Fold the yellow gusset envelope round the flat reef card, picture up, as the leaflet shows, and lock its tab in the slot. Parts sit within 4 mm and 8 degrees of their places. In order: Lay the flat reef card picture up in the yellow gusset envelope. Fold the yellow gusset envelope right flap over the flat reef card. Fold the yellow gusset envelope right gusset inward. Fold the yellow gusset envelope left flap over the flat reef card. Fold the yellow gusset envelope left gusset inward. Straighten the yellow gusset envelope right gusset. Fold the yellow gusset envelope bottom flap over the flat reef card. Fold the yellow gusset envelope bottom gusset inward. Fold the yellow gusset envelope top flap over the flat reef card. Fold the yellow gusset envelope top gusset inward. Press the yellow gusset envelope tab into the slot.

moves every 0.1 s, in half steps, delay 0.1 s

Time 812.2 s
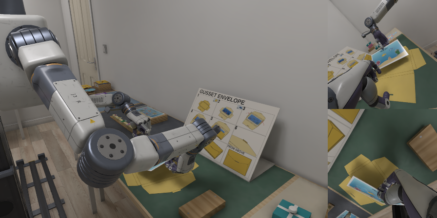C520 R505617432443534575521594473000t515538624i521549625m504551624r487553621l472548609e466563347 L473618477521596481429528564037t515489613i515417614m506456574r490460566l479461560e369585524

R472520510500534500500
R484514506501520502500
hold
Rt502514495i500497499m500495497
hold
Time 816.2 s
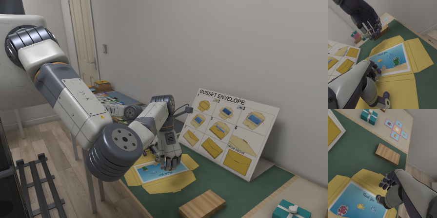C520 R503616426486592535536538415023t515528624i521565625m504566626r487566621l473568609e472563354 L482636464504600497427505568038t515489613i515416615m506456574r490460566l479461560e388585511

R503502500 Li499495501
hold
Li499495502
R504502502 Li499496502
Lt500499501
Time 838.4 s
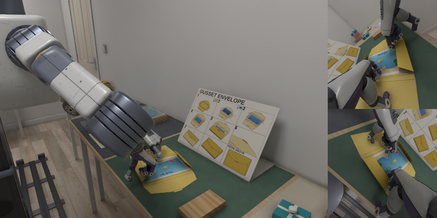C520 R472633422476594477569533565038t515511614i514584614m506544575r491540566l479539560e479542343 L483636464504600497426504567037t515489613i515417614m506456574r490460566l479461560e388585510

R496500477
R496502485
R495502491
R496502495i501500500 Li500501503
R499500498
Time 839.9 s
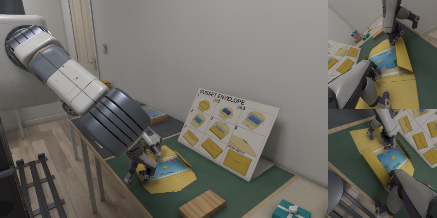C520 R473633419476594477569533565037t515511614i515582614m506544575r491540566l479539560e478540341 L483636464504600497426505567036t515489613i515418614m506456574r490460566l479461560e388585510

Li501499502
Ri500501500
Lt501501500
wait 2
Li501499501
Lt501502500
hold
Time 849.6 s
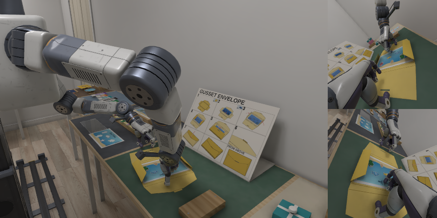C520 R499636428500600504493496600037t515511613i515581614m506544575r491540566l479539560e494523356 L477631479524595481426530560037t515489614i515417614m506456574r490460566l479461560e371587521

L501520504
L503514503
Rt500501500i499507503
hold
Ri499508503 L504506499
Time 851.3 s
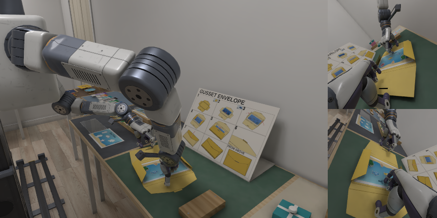C520 R499637428500600504493496600037t515512613i515583613m506544575r491540566l479539560e493524356 L478629478527594479427534559040t514492614i515417614m506456574r490460566l479461560e370587521

L517450467
L522454458t503496499
Rt501499501i499510504 L525460452t503496499
L525470450
L525480450
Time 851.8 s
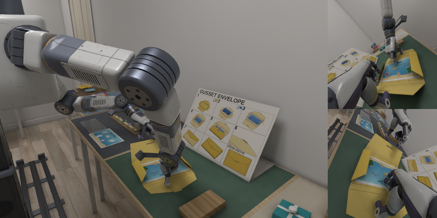C520 R499637428500600504493496600037t515511613i515582613m506544575r491540566l479539560e493524356 L481616471527594479427534559036t515488613i515417614m506456574r490460566l479461560e374587519

L525492450t501500500
L525500450
Rt501498501i499511503 L527510451495500494500t500502501
L529518454488500486500
L526532460482500479500t499504502
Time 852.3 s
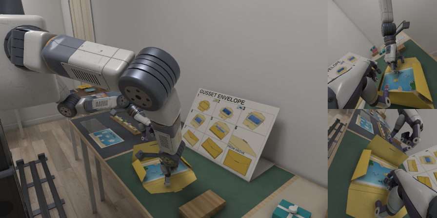C520 R499636428500600505493495600037t515511613i515582614m506544575r491540566l479539560e493524356 L487613457529593477428537559033t517485612i515417614m506456574r490460566l479461560e381587511

L523536465477500473500t499502501e488510479
L515538484477500473500e484510485
L510538502478500474500t499501500e482512479
Rt500498500 L504538517482498479500e478512477
Ri499511503 L500536531486498483500t499501500e479512478
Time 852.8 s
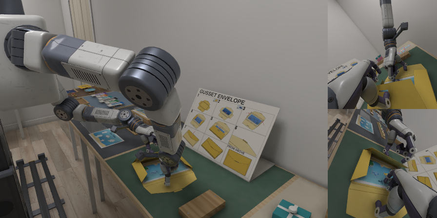C520 R499636428500600504493496600036t515512613i515582614m506544575r491540566l479539560e493524356 L492620451547579461439561550037t516489613i515417614m506456574r490460566l479461560e378590506

L498532538e486508486
Rt500497500i499512503 L498526535500500500500e494500502
L504518526503500503500e501496510
Rt500498500 L504512515
hold
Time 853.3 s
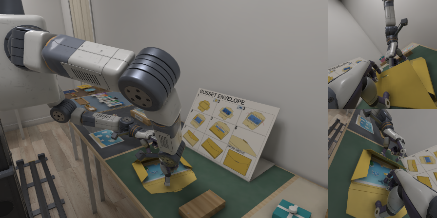C520 R499636428500600505493495600038t515510613i515583614m506544575r491540566l479539560e493524356 L491627458553574458442567546037t515489613i515417614m506456574r490460566l479461560e375591504

hold
Rt500499500 L506506500510500512500e519482550
L505510503519502526500
Rt499500500 L505514509524500532500t501500500e553446594
L503516513519500526500e543456563
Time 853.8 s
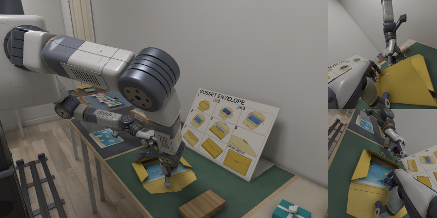C520 R499636428500600505493495600038t515510613i515583614m506544575r491540566l479539560e493524355 L491629459546581463437559551038t514490613i515417614m506456574r490460566l479461560e379587513

L500516516510498512500e519478531
Rt500501500 L498516513
L501518510i500503500
L504514499
L508510491500500503500i500502500
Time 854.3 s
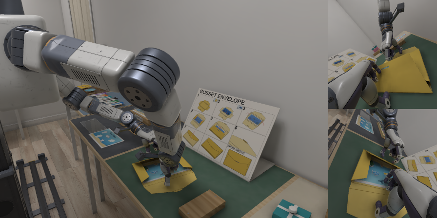C520 R499637428500600505493495600038t515511613i515583614m506544575r491540566l479539560e493524355 L490632462537589472431546555038t515489613i515416614m506456574r490460566l479461560e384582522

L509506489501500504500
Ri498511502 L509502492502500506500
L507498496504500505500
L506496498
Rt501499501 L506494498501500502500t500499500i500499500
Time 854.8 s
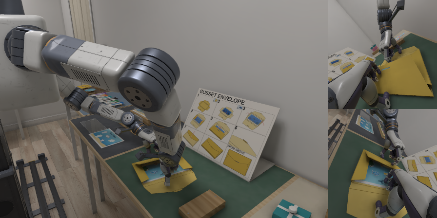C520 R498637428499600505493495600037t514511613i515583614m506544575r491540566l479539560e493524355 L491633460534590473430544556037t515490613i515419614m506456574r490460566l479461560e386582520

L506494498500500503500i500498500
Ri499510503 L505494496501500504500
L506496495505498506500t501498499
L509498495506494508500t501497499
Rt501499501 L510500497506490510500
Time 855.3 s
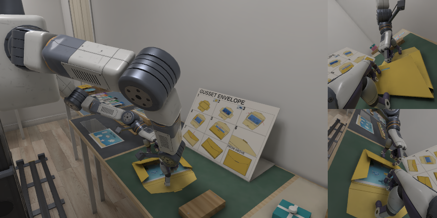C520 R499637428500600504493496600037t515511613i515583614m506544575r491540566l479539560e493524356 L491631459532591475428541557038t514491614i515417614m506456574r490460566l479461560e387582520

L510502497508486512500
L512504495508482512500
Rt502499501 L512508498509480514500t501497498
L513512500507480515500t502497498
L511514504507480515500
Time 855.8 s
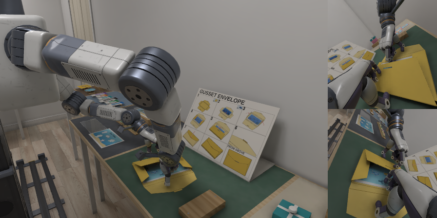C520 R498637428500600504493496600037t515511613i515583614m506544575r491540566l479539560e493524356 L492632459525596485418530549037t514490613i515417614m506456574r490460566l479461560e387585512

L510514505507480515500
L508514504509484516500
L508512501508490519500t501499500e524492485
Ri499510503 L506510500507496515500t501500501e527486501
hold
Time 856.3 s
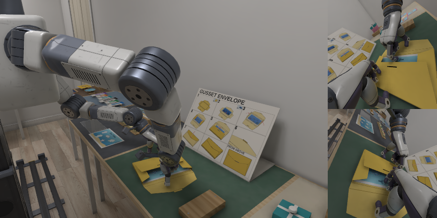C520 R499636428500600504493496600037t515511613i515583614m506544575r491540566l479539560e493524356 L493634460513599494409515538036t515488612i515417614m506456574r490460566l479461560e390586504

Rt502498501 L503506500501500504500
L503506500t501500501
Ri499510504
R500518497
R500510497
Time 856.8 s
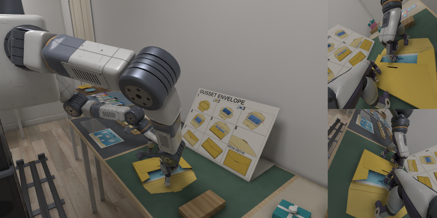C520 R499636428500600504493496600037t515511613i515583614m506544575r491540566l479539560e493524356 L493634460510599496408510539036t515489613i515417614m506456574r490460566l479461560e392584505

R500504497
R500496500t499501500i499509502 Lt501500501i500500501
R503488495503500500500t499501499
R514482480514496501500i500498498
R519482458527496504500i501492497
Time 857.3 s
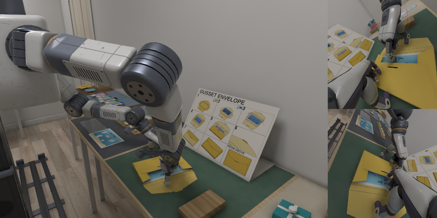C520 R499635427499600504493496600043t516510614i514592618m506544575r491540566l479539560e493522355 L494635460509599496408510539037t515489614i515418614m506456574r490460566l479461560e392584505

R522490445537496503500t499500500i501492497
R519500442537498503500i501495498 Lt501499499
R512510458527498501500
R503516479517500501500i500499500
R499518493
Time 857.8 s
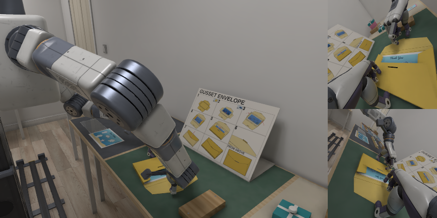C520 R503633416497595530490469595038t515511613i515584614m506544575r491540566l479539560e483528342 L494635460510599496408510538037t516489613i515417615m506456574r490460566l479461560e392584505

R499516498
Lt499500500
hold
R500508500500500500500 Li500500499
Rt501498501
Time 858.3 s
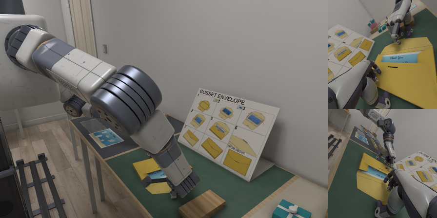C520 R503635415496594534491466594036t514512612i515583614m506544575r491540566l479539560e483530342 L493635460510599496408511538037t515489613i515417615m506456574r490460566l479461560e392584505

hold
hold
R499504508500498500500t501497502
R502502514500496500500 Li500501501
R500502516t500497502
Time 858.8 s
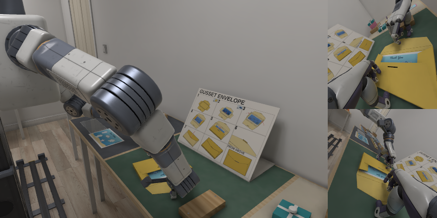C520 R503635415497594533490467594037t515512612i515583614m506544575r491540566l479539560e483530342 L493635460509599496408510538037t515489613i515417613m506456574r490460566l479461560e392584505

R498504513
R496502508
R497498505
R498492504t501500501
R498484504501500502500t501501500
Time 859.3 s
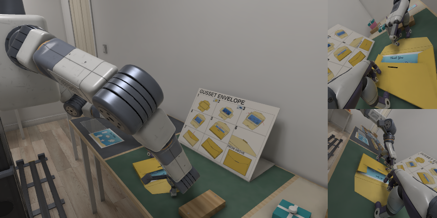C520 R503634418496594533489467594040t515509614i515583614m506544575r491540566l479539560e484530343 L494635460510599496408510538037t515489613i515418614m506456574r490460566l479461560e392584505

R497472505t501502499
R495464510t500503499
R493462516t500503499
R492462522t500503499
R489466530t500503499 Lt501500500
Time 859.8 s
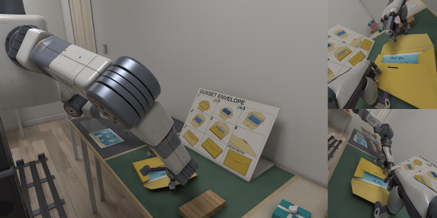C520 R502627419496594533489466594039t515509614i515583614m506544575r491540566l479539560e482526340 L494635460510599496408510538037t514489613i515418614m506456574r490460566l479461560e392584505

R486472533t500503499 Li501499500
R484478537t500503499 Lt502500500
R486484536
R488492529
R491498521
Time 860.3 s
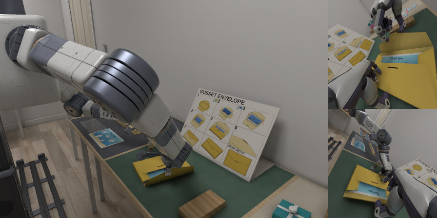C520 R498619427496594533489466594036t515512613i515583614m506544575r491540566l479539560e482523339 L494635460509599496408510538037t514489613i515417614m506456574r490460566l479461560e392584505

R496500511t499500500
Li500500501
Rt499499500 Lt502500500
Li499500501
R503500497i501494493
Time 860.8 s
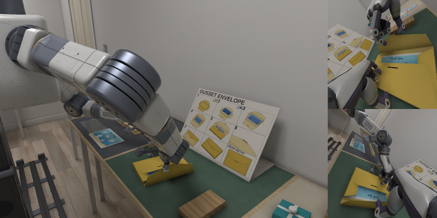C520 R497619430496594534489466594037t515512612i515583614m506544575r491540566l479539560e483523340 L494635460510599496408510538037t515489613i516417614m506456574r490460566l479461560e392584505

R511502482500494500500i502488493 Lt502499500
R521504463500490500500t501500500i502489495
R531516450500486500500i501491499 Li500499500
R536530446500482500500t501504498i500499499m500500499
R534542453500480500500t501512495i501494497m500500497r500500498l500500498
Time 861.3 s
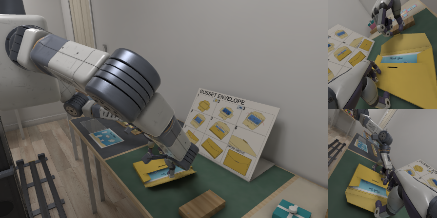C520 R502621422493594533482466592030t515511612i517569608m506544575r491540566l479539560e483523340 L494635460510599496408511539037t515489613i515417615m506456574r490460566l479461560e392584505

R533544464500480500500t501505494i501495500m500500499r499500500l500500499
R526544478500482500500t501509496i500497501m500500501l500500501e525528542
R519544489500486500500t501507498i500499502r500500501l500500501e523528543 Lt501500500
R513538497498488501500t500506499i500497499m500500501 Li500501500
R508530501498490501500t501509497i502488495m500500497r500500497l500500498
